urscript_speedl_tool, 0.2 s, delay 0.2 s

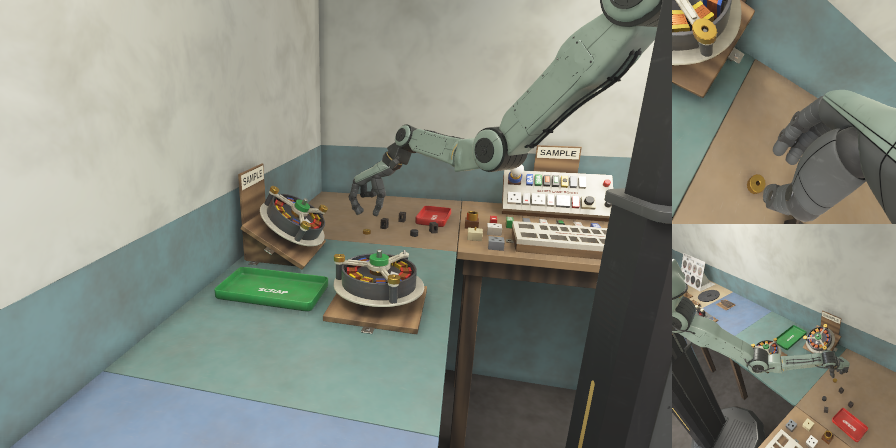R 98 432 1421, 0 100 0, -89 0 46, 36, tips 19 28 148, 31 83 150, 8 84 150, -14 49 79. Base. Camera 512, 0 32 95, 100 0 0

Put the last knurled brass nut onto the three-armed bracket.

speedl(in_tool([0.000, 0.006, 0.117, 0.00, 0.00, 0.00]), a=5)
rq_move(175)
set_thumb([0.000, 0.000, 0.000])
set_index([0.000, 0.000, 0.000])
set_middle([0.000, 0.000, 0.000])
set_ring([0.000, 0.000, 0.000])
set_base([0.000, 0.000, 0.00])
